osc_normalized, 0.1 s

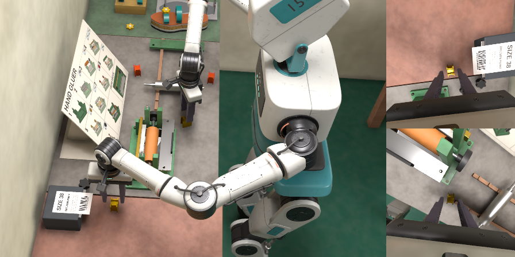R 353 -130 65, 0 0 -100, 36 -93 0, 44. L 581 227 64, 0 0 -100, 100 -3 0, 44. Base. Camera 407 1136 1616, -4 -61 -79, -100 -1 5

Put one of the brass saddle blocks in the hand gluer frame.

[0.000, 0.000, 0.000, 0.000, 0.000, 0.000, 0.31, 0.001, 0.000, -0.037, 0.000, 0.000, 0.000, 0.31, 0.000, 0.000, 0.000]
